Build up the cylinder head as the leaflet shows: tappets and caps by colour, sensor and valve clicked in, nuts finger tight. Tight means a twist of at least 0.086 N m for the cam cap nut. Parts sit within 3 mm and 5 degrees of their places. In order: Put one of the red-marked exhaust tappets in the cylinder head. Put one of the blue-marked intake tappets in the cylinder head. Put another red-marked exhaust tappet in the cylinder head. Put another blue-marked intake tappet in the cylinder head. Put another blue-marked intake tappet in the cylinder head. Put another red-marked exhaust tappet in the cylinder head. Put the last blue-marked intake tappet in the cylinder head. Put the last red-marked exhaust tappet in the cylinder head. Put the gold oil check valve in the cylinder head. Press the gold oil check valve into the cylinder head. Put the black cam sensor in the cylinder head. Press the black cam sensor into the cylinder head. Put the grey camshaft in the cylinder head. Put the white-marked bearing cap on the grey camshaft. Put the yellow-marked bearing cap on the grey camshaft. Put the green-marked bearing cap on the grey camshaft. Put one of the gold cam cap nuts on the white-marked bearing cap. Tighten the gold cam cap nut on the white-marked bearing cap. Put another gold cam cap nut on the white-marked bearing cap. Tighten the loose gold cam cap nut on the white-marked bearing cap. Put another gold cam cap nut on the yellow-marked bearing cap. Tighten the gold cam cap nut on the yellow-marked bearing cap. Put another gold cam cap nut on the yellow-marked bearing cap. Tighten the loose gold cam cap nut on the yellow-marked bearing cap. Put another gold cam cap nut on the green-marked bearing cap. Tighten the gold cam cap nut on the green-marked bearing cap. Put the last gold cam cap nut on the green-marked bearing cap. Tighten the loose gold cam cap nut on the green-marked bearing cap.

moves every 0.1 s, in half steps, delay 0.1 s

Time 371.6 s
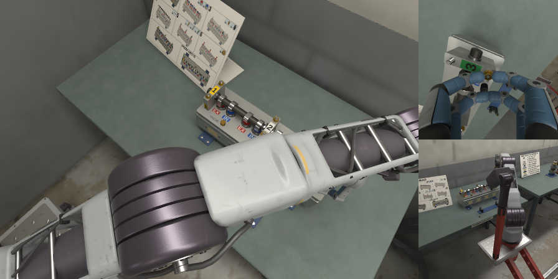C565 R563642295489599504463500407010t519487631i518514632m482505629r482495629e482562263

R512502510502608501500t500518486i500471478m500477481r500523481
R508502506500570500500t500507496i500488494m500491495r500509495
Rt499500500i500499500m500499500r500501500
R500502500500504500500t499499500i500501500m500501500r500499500
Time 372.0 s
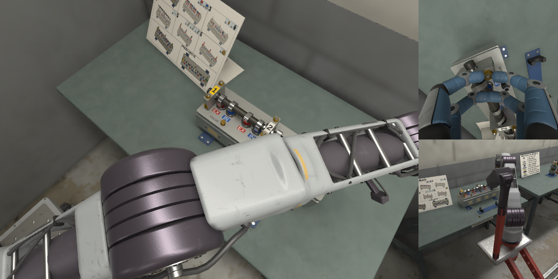C565 R565642298495599510411500454010t520487631i518513632m482505629r482495629e481561263

hold
Rt500499500i500502500m500500499r500500499
Rt500497499i500504500m500502499r500498499
Rt500494499i500506500m500508500r500492500
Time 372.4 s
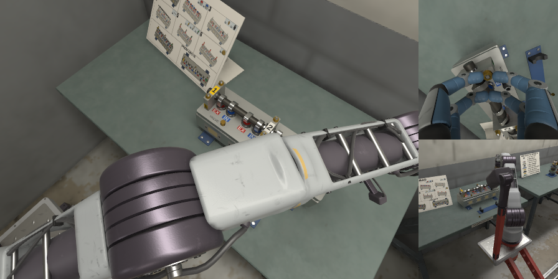C565 R565643298495599511410500456013t519485631i518515632m482507630r482493629e481560263

Rt500493499i500508499m500511501r500489501
Rt500497500i500504499m500510501
Ri500501499r500494501
Rt500501500i500498499
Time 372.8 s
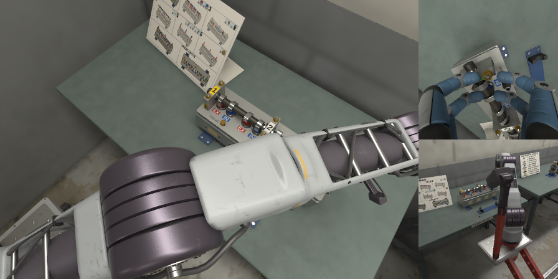C565 R565643298495599511410500455026t519479631i518522631m482518630r482483630e481560263

Rt500501500i500498500
hold
hold
R495496496500452500500
R489492491502402501500
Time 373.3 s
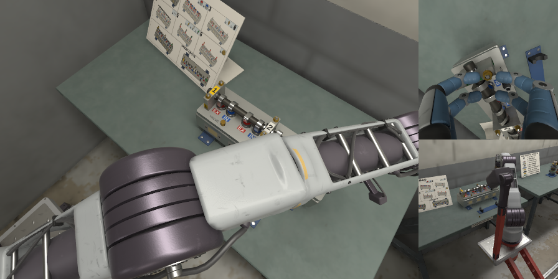C565 R565643298494599510412500453023t519480631i518520631m482519630r482481630e481560263

R487492487502382501500
R490494484502382501500
R494496482500380503500
R500496482499380502500
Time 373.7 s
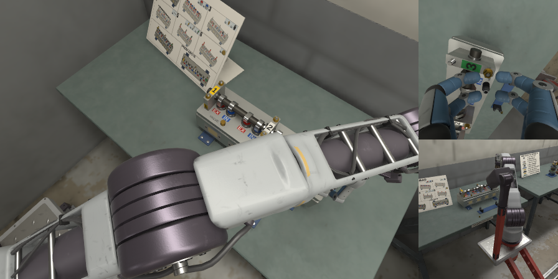C565 R563641295487599504477501403023t519480631i518520631m482519630r482481630e482562263

R501496483499380502500
R506496484499380502500
R510500485499380502500
R513500487499380502500
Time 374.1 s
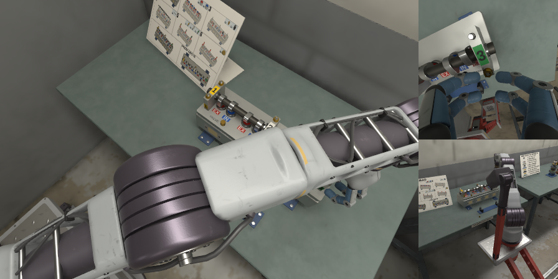C565 R564640290489599492560500420023t519480631i518520631m482519630r482481630e483564265

R515500492497380500500
R517500496497382500500
R517498499497382500500
R517500501497380500500
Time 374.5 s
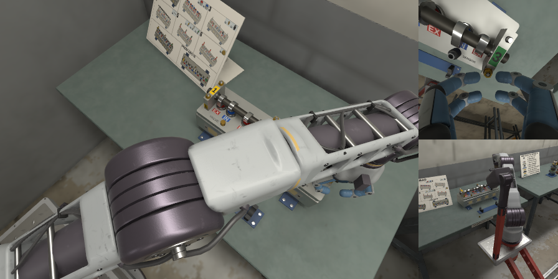C565 R567640289499599484600500494023t519480631i518520631m482519630r482481630e481562266

R516500506498380499500
R516500508498380499500
R514500512498380499500
R510500513500382497500
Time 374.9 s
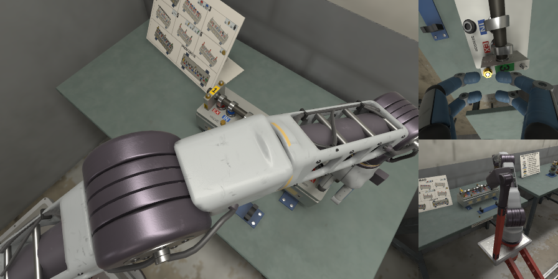C565 R571640290512599488568500573023t519480631i518520631m482519630r482481630e478558266

R506500515500384497500
R503502515500384497500t500501500i500499500m500499500r500501500
R500504516500386497500t500505500i500495500m500496500r500505500
R497504516500390497500m500495500
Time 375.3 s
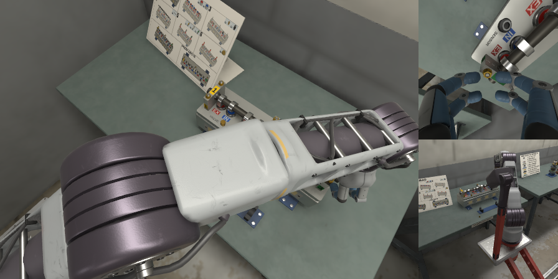C565 R572641294518598502490500599022t519481631i518519631m482519630r482481630e476554263

R493506515501392498500t500504500i500495500m500495500r500505500
R491506514501392498500t500503500i500495500m500495500r500505500
R492504509501414498500t500503500i500495500m500495500r500505500
R495502506500456500500t500503500i500495500m500495500r500505500
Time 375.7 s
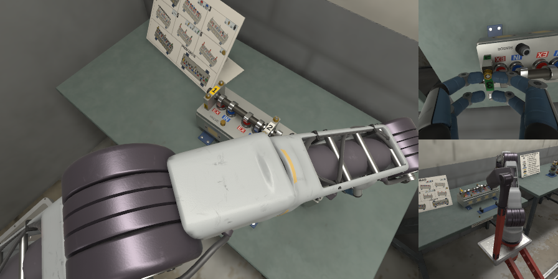C565 R571642297513598515423500564010t519486631i518513631m482513630r482488631e476553261

Rt500499500i500501500m500495500r500505500
Ri500501499m500495500r500505500
Rm500495500r500505500
Rt500505497i500491496m500494496r500506496
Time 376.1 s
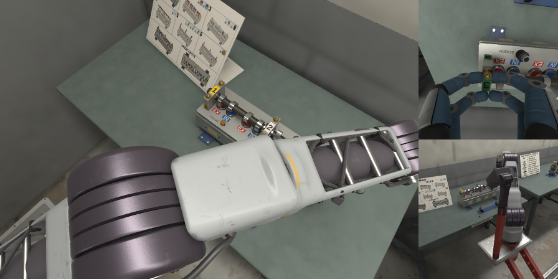C565 R570642298511598516417500555011t519486631i518513631m482507631r482493631e477554260

R503500497500524500500t500515491i500478487m500482486r500518486
R506500492500566500500t500521485i500470476m500473475r500527474
R510500488500598500500t500522483i500468472m500472473r500528473
R507502485500608500500t500523482i500467471m500471474r500529473
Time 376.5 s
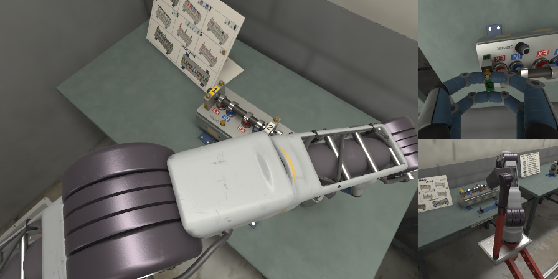C565 R571642297515598512437500578007t519488630i518511630m482505629r482495629e476553261

R504502483500610500500
R501502483500610500500
R497502485500610500500t498523482i500466470
R493502484500612500500
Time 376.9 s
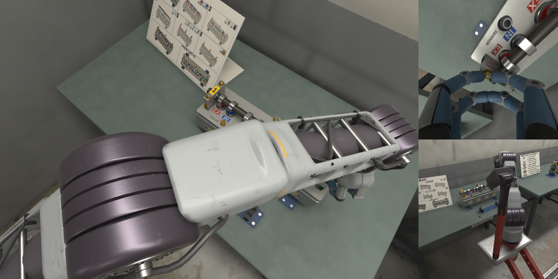C565 R572642293520598498512500599008t520488630i518512631m482505629r482495629e475553263

R492502485500614500500
R490502487500618500500
R486502488500620500500
R484502492499620502500
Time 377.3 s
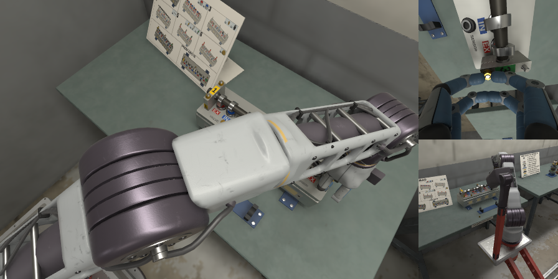C565 R570642289511598484582500557007t517488631i518512631m482505629r482495629e478557266

R483502496499622502500
R482502500500622500500
R482502503500620500500
R484502507500620500500
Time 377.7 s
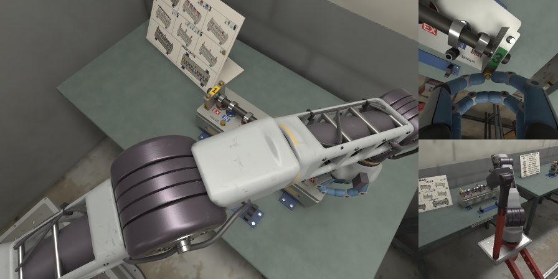C565 R566642289495598481596500473007t516488631i518512631m482505629r482495629e482564268

R485502511502622501500
R488502514502622501500
R490502515502620501500
R496502517500620500500
